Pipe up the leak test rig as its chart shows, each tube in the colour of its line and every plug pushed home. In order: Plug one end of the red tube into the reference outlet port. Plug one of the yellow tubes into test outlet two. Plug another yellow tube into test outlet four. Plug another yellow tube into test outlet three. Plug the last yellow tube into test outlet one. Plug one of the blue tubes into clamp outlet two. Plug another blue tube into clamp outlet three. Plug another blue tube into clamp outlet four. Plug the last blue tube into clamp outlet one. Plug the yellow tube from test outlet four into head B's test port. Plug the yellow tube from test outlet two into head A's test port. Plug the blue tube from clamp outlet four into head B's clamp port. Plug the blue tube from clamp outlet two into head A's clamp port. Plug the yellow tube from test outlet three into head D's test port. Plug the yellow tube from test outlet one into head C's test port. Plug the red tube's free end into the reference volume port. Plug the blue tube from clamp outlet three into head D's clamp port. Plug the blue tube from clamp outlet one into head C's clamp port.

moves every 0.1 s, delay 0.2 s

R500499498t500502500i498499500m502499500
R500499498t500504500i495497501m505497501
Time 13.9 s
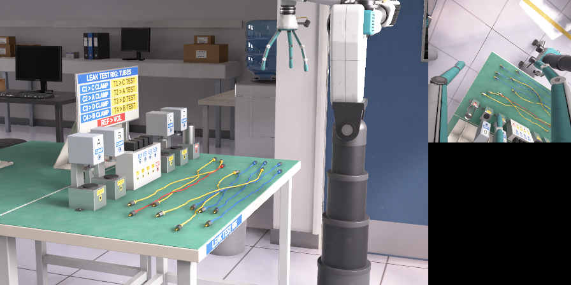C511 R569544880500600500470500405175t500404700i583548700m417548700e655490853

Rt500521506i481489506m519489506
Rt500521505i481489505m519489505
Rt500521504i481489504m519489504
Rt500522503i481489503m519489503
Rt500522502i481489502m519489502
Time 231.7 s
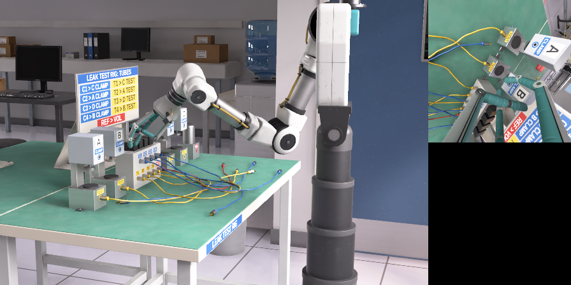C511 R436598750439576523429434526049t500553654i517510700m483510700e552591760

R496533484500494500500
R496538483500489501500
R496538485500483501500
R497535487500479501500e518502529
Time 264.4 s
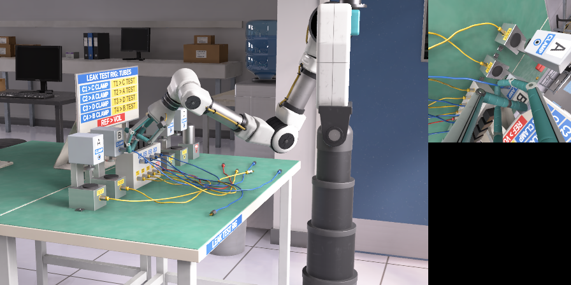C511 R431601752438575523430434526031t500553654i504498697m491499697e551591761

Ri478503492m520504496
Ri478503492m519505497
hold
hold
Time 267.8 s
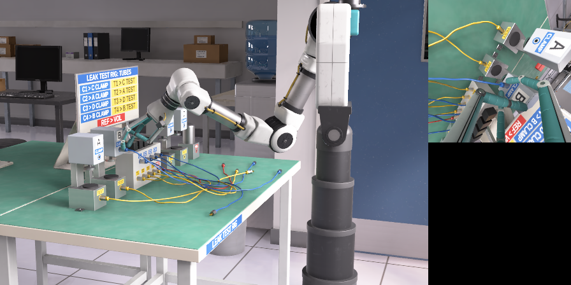C511 R430601752437574524430433526053t500553654i519512698m482513697e550590762

hold
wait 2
R510490495
R521482490500499500500
R536478482500494500500
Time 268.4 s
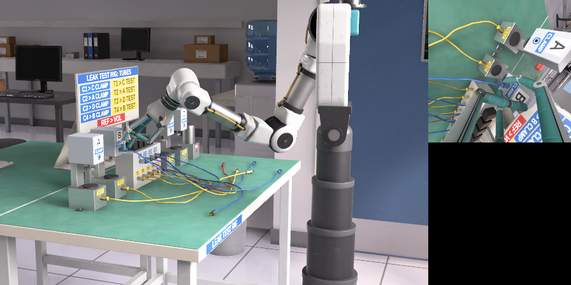C511 R430601752437574524430433526049t500553654i517510699m483510699e550590762

R547480476500487500500
R552486474500481500500e535510516
R552492473500478500500e538509522
R548496474500476500500
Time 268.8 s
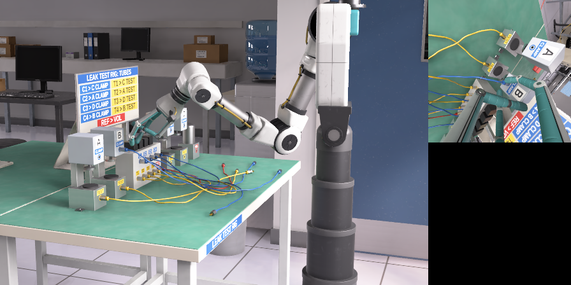C511 R439596747436574520429433522049t500553654i517510699m483510699e555592762

R545498475500475500500
R543499476500475500500
R541499477500475499500
R539500478500475499500
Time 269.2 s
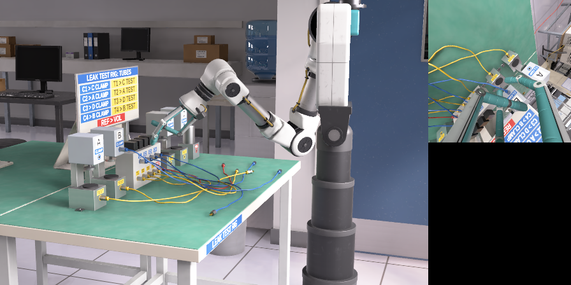C511 R455594738433574503426433503049t500553654i517510699m483510699e567595769

R538500478500475499500
R537502479500475500500
R536503479500475500500e530496518
R529504482500479500500e537510468
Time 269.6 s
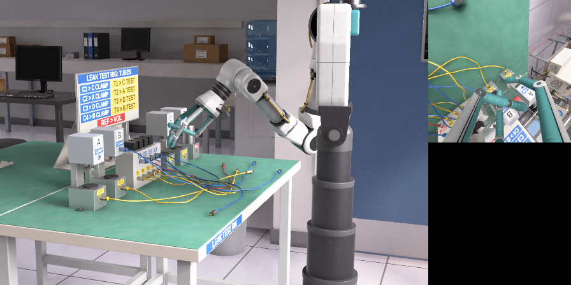C511 R468594730435574484428433482049t500553654i517510699m483510699e577595778

R523506485500483500500e540519418
R519508488500486500500e538518390
R518510490500488500500e530508393
R520516490501485499500e525501430
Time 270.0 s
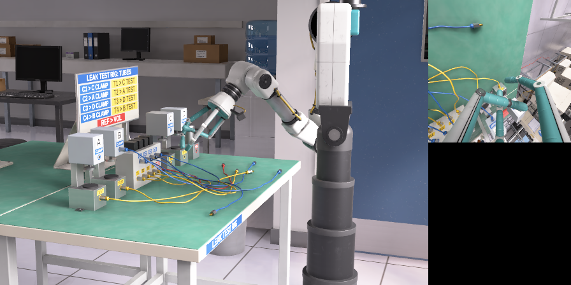C511 R479595723441574468435433464049t500553654i517510699m483510699e588597772

R522523488501481499500e523498475
R523532488501478500500e523498510
R521537489500476500500e521498527
R520542489500475500500e518498532
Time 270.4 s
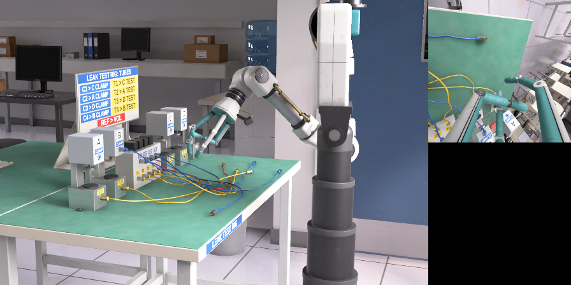C511 R485600719448574458442433454049t500553654i517510699m483510699e598599746

R518545489500475500500e513497533
R518548489500476500500e510496531
R517549489500478500500
R514543490500484500500
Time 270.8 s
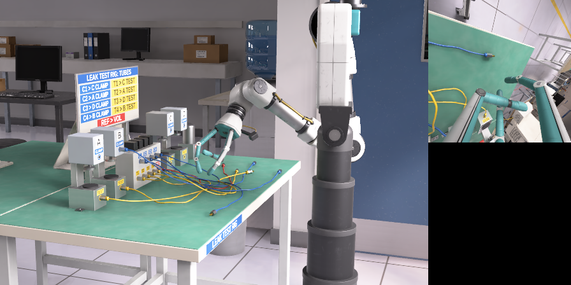C511 R493614715461574446457433439049t500553654i517510699m483510699e604598755

R510536493
R506523496500496500500
hold
R501504499
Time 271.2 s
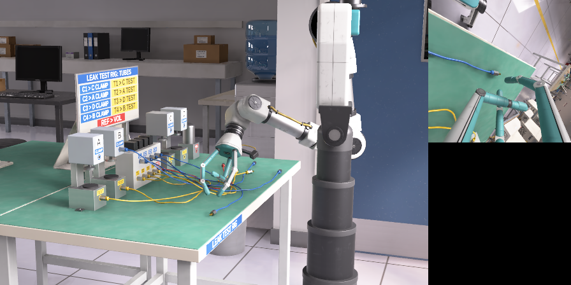C511 R498629711473574439470433432049t500553654i517510699m483510699e606597762

hold
hold
hold
R500510499500499500500
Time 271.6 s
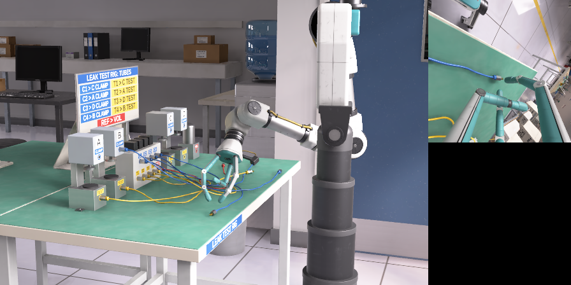C511 R499632711474574438471433432049t500553654i517510699m483510699e607597763

R499521499e500500499
R499525499
R499522499501499499500
R500514499
hold
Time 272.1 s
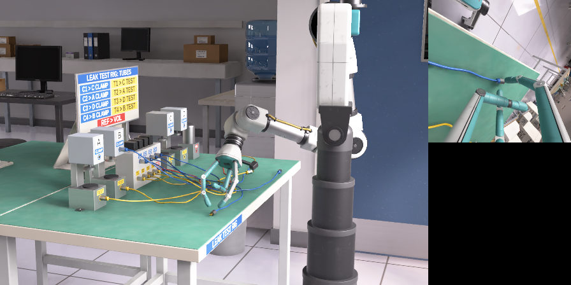C511 R498637711474574438472433432049t500553654i517510699m483510699e607597763

hold
hold
hold
Ri492495498m508495499
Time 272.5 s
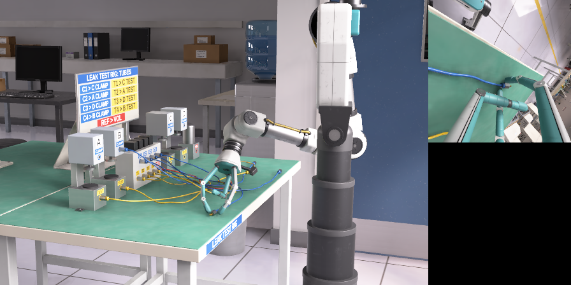C511 R498641711475575438471434431049t500553654i517510699m483510699e607597763

hold
Ri492495498m508495499
Ri492495499m508495499
Rm508494498
R501500499500500500500m507495498
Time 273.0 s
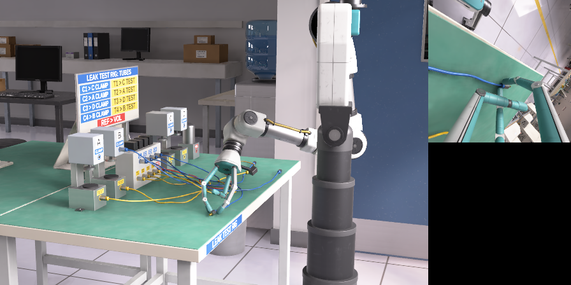C511 R498640711475575438471434431041t500553654i511507698m488507699e607597763

hold
Rm506497498
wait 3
R500499499
R500497499
R500494499
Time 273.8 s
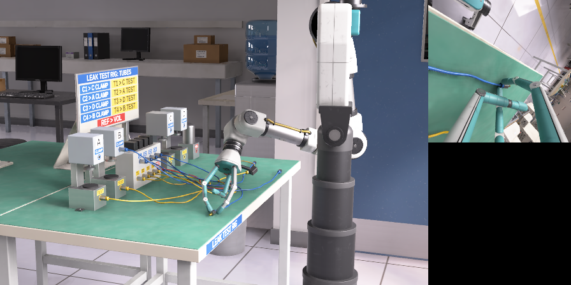C511 R498640711475574438472433431039t500553654i510505699m489506699e607597763

R500489499m506499498
R501484499i494499498
R501479499i494500498
R501476499
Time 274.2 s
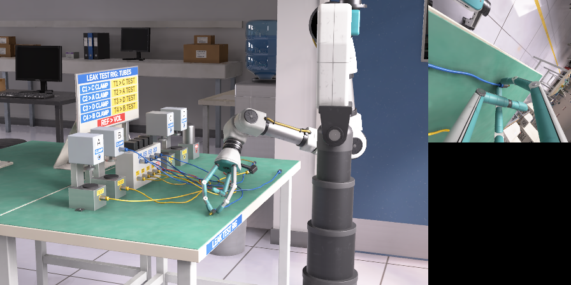C511 R498639711475575438471433431037t500553654i510503699m489504699e607597763

R500481499e497500500
Re499500499
hold
hold
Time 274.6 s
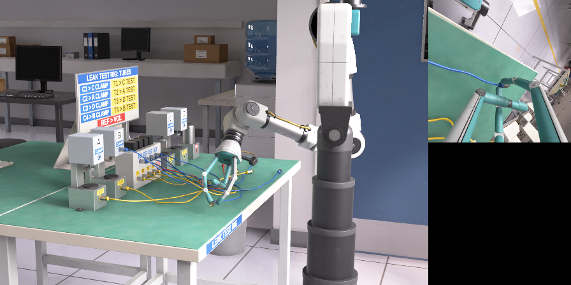C511 R498632711475575438472434431038t500553654i510504699m489504699e606597764

R501499499
hold
Re500499509
Re499497522
R500499499e497495535
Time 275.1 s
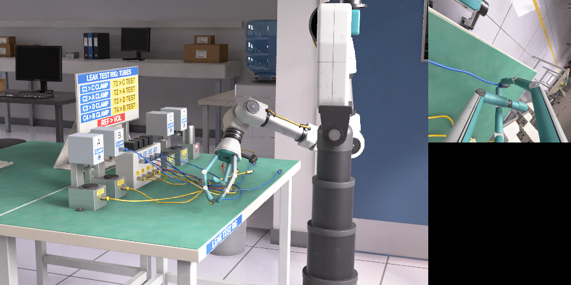C511 R498631711475575438471433431038t500553654i510504699m489504699e605597763

Re495492543
Re494490545
R499496499500501501500e492489544
R493485499499505500500e491492531
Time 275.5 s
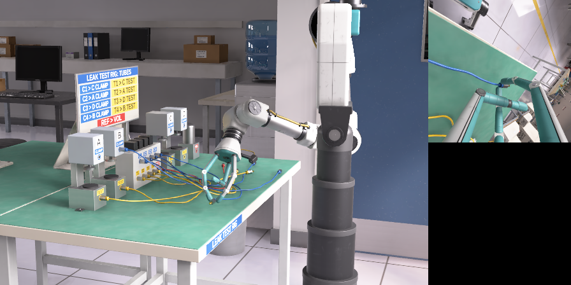C511 R498631711475575439471434431038t500553654i510504699m489504699e604596772

R485475500499511500500e491498511
R477469500499516500500e491504490
R472469499500520500500
R468473500500523500500
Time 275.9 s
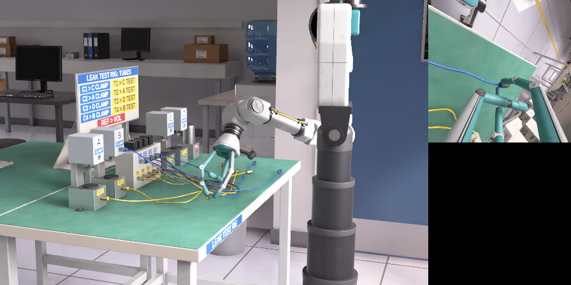C511 R495626711471575440466433433038t500553654i510504699m489504699e601593782

R467478500500524500500
R467481500500524501500
R467484500500524501500
R467485500501524501500
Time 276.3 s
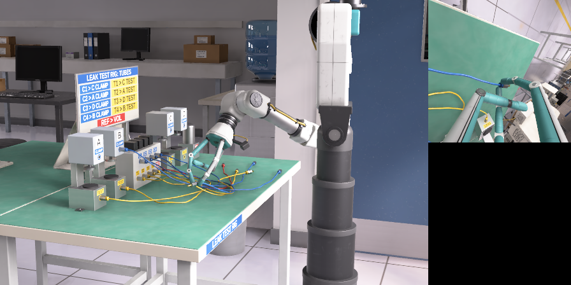C511 R483618712457575449451433444038t500553654i510504699m489504699e597596773

R468487500501524500500
R469487499501524500500
R469487499500524500500
R469486499500524501500
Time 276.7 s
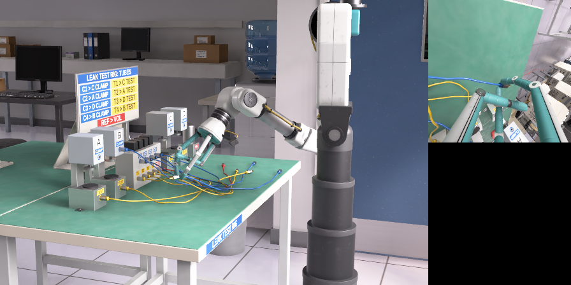C511 R472613713445575463438433459038t500553654i510504699m489504699e592599760

R469487499500524500500
R469487499501524500500
R468486498501524500500
R467486498501524501500e468493473
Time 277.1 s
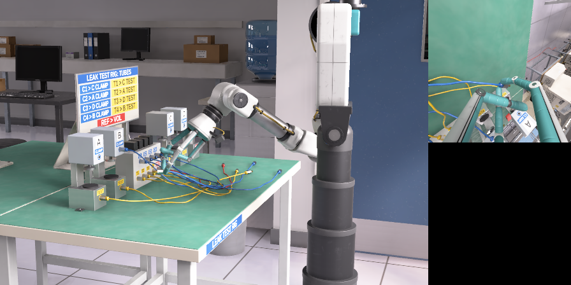C511 R460610715437575479429433477038t500553654i510504699m489504699e586599745

R466485498500524501500e464492478
R465485499500524501500e459490485
R463485499500524500500e453489492
R461485499500524500500e446486501
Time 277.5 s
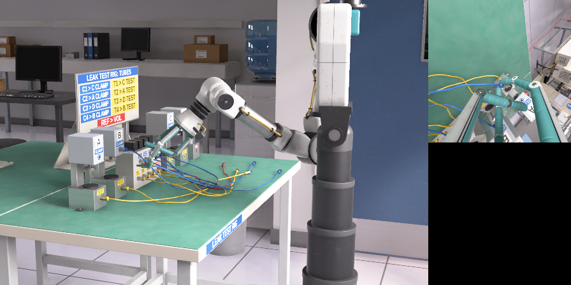C511 R449605716434575497425433497038t500553654i510504699m489504699e575597734

R458487500501523501500e441483508
R455489502501521501500e442480507
R456493503500518501500e446478508
R463499504500512501500e457482512
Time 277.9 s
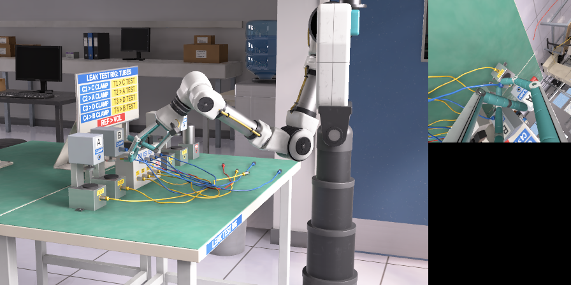C511 R436601717435575515427433517038t500553654i510503699m489505699e559592733

R473504505e472488512
R485504505500502500500
hold
hold
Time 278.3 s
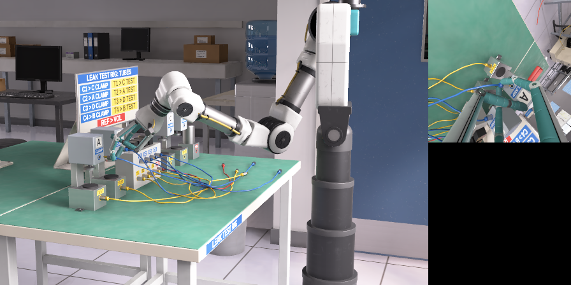C511 R424601719438574524431433526038t500553654i510503699m489505699e544587736

hold
R500500500
R500500502
R499500502
hold
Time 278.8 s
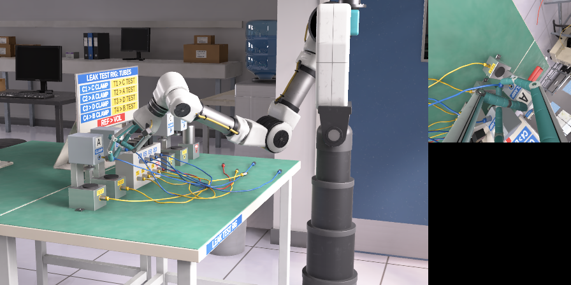C511 R423602720438574524430433527038t500553654i510503699m489505699e542586737

R498499500
R498499500
R497499501
R496499501
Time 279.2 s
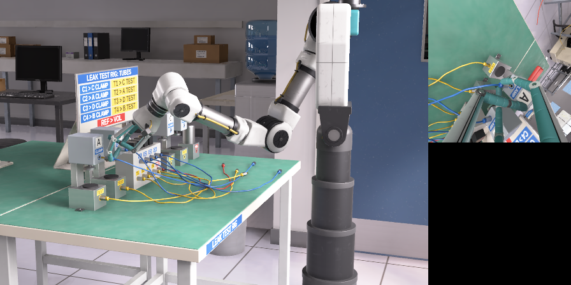C511 R422602721438574524430433527038t500553654i510503699m489505699e542586737

R496498501
R496498500
R497498500
R497498500
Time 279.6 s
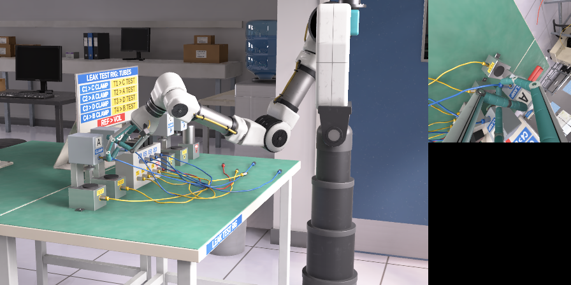C511 R421602721438574524430433527038t500553654i510503699m489505699e541585738

R497498500
R496498500
hold
hold
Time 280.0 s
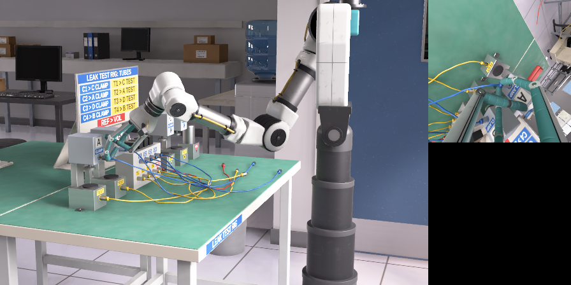C511 R420602722438574524430433527037t500553654i509503698m489504699e540585738

hold
Ri489499498m513497497
Ri483499496m518499496
Ri481502495m520501495
Ri477503493m523502492
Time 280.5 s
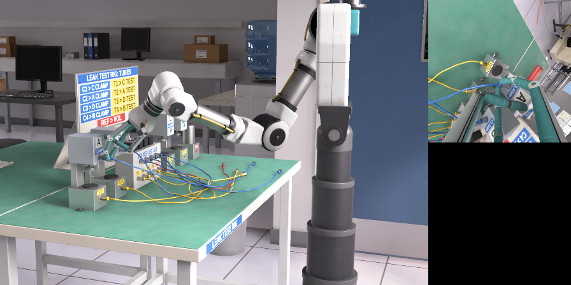C511 R419602722438575524430433527036t500553654i509501698m489502698e540585738

Ri477502492m523502492
Ri477502492
hold
hold
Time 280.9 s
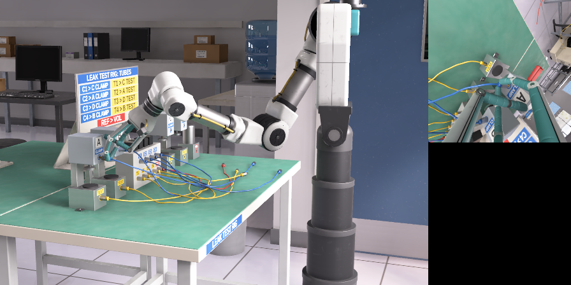C511 R419602722438575524430433527035t500553654i508500698m489502699e540585738

hold
R499497499
R498496499
R496495499
R494496500
R492496501
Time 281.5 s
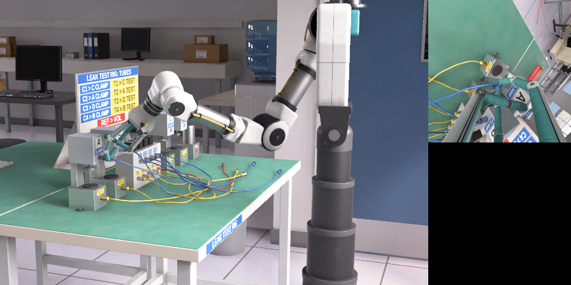C511 R419601722438575524430433527035t500553654i508500698m490502699e540584737

R492497502
R491497502
R490497503
R490497503
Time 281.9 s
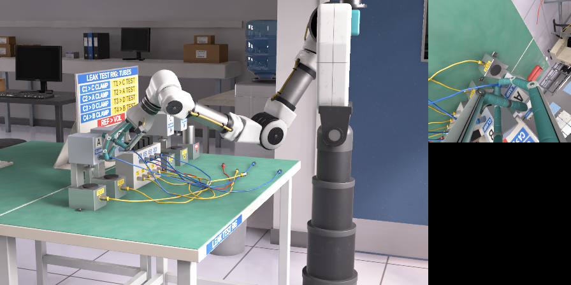C511 R418601722438575524430434527035t500553654i507499698m489500698e538584737

R489497504i489505498m517503497
R489498504i485507497m520505497
R490498503i482505496m520504496
Ri479504494m521504495
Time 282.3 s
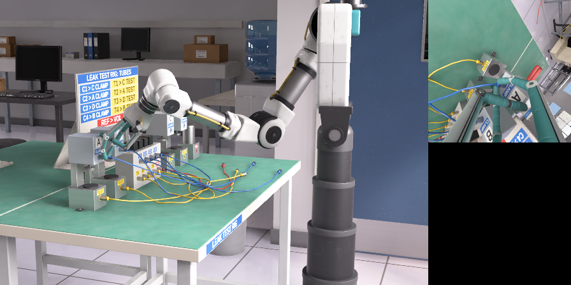C511 R416600723438575524430434527036t500553654i507495697m490496697e537583737

Ri478503494m522503494
Ri478503493m523503493
hold
hold
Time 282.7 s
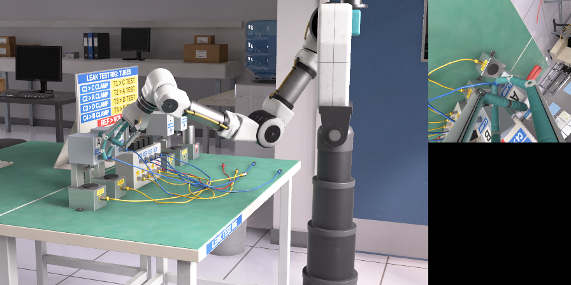C511 R415600723438575524430434527038t500553654i507492696m490492697e536582737

R495500502
R497500502
R500501500
R503502499
R506502498
R506502498
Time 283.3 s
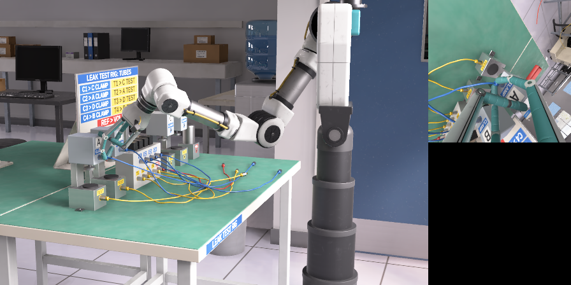C511 R415600723438575523430434527038t500553654i507492696m490492697e536582737

hold
hold
hold
hold
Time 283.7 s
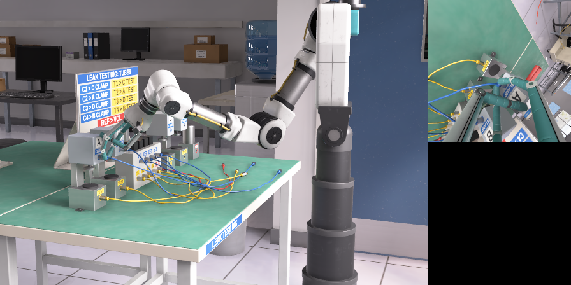C511 R416601722438574524430433527034t500553654i507497698m490497698e537583737

Ri508504499m491505499
Ri507504498m493504498
Ri507504498m493504498
Ri510507500m492506500
Ri505507502m497506502
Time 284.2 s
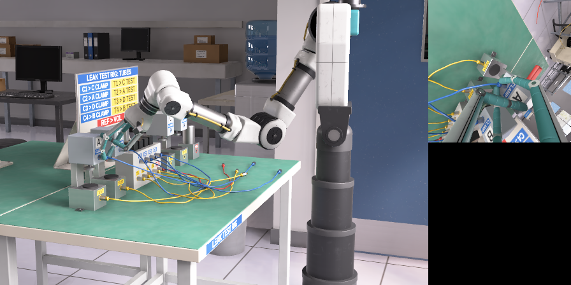C511 R416601722438575524430433527040t500553654i512500697m486500697e538583737

Ri502506503m500506503
Rm503504502
Ri498501501
hold
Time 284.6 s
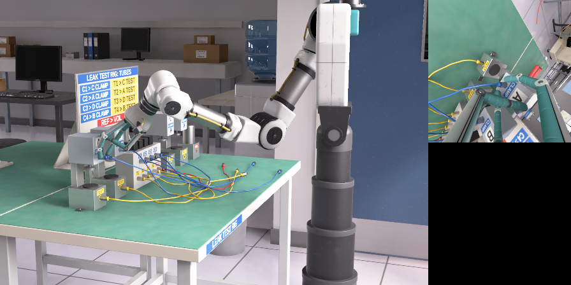C511 R416601722438574524430433527051t500553654i519508698m480508698e538583737

hold
R511490498
R522482499500501500500i500501500
R536478509500505500500e514509502
R545480521500510500500e520512505
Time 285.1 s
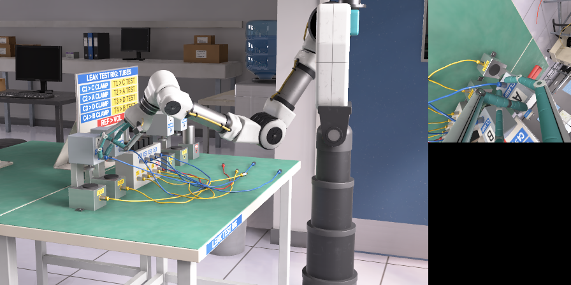C511 R417600722438574524430433527049t500553654i517509699m482510699e538583737

R550487534500515500500
R550492542500518500500
R549497546501521499500
R548499548501523499500
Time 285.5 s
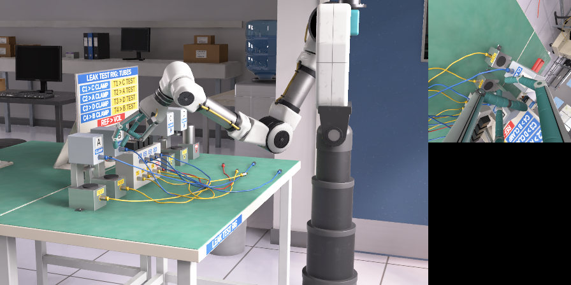C511 R430594728439574528433433533049t500553654i517510699m482510699e544587738

R547500548501524499500e520509505
R546500547501525500500e518508505
R545499546501525500500e518506495
R543500544501525500500e517505486
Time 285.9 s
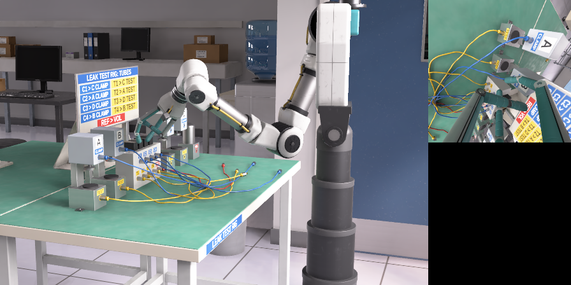C511 R446593745448575542443433548049t500553654i517510699m482510699e553591740

R542499542501525499500e514503487
R541499542501526499500e512501484
R540499542501526499500e510500483
R540500542501525500500
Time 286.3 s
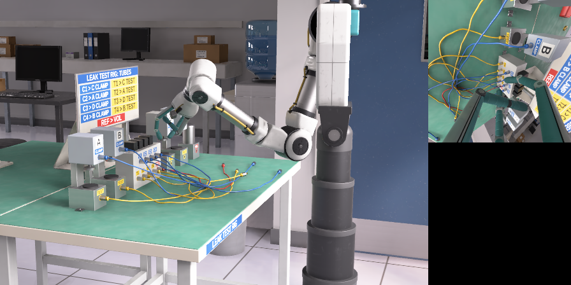C511 R461594761462574555458433562049t500553654i517510699m482510699e559593737

R540500541501525500500
R539499542501525500500e502500493
R539499542500525500500e499498489
R539500542500525499500e497498493
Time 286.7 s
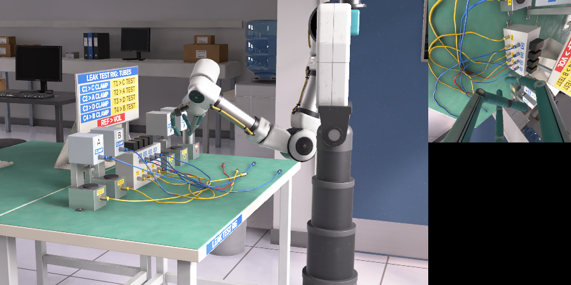C511 R475594776479574563477433571049t500553654i517510699m482510699e562594734

R539500542501525499500e496499502
R540500544501525499500e495500509
R540500545501525500500e494499508
R541502545501525500500e493499507
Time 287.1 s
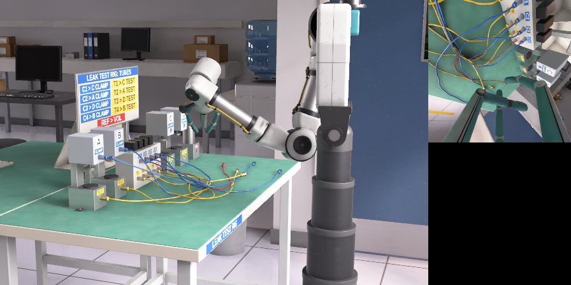C511 R489594790497575566497434575049t500553654i517510699m482510699e562593731

R541509545501525500500e495499506
R539519544501525500500e495498499
R535533540501524500500e498499498
R531545534500523499500
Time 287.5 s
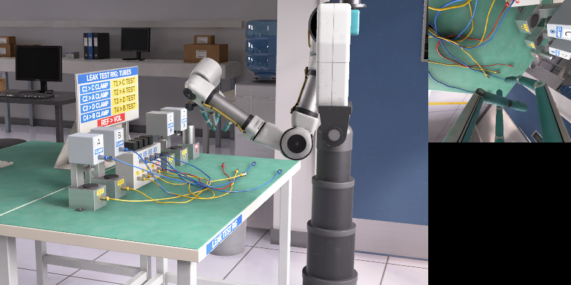C511 R503595806516575565519433572049t500553654i517510699m482510699e560593734

R526555529500522499500
R523558526500521500500
R519557521501519500500
R516552517501515501500
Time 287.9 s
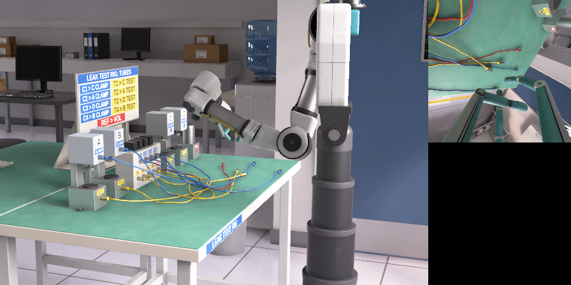C511 R515609818534575558537433565049t500553654i517510699m482510699e560593734

R511543511501510501500
R508532507
R504519503
hold
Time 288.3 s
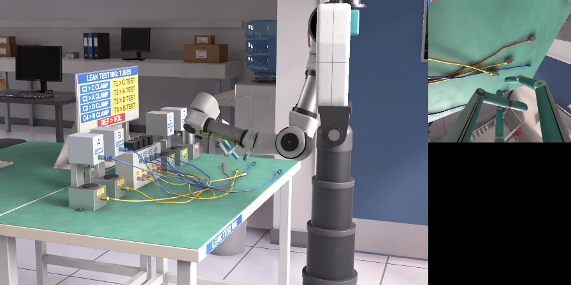C511 R521627824544574551548433556049t500553654i517510699m482510699e560594736

hold
hold
hold
R501509498e503501504
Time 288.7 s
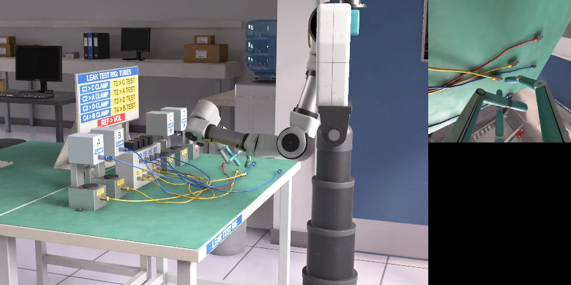C511 R522632825544574550550433555049t500553654i517510699m482510699e561594736

R501520497499499500500
R501524497
R501521498
R500513498
hold
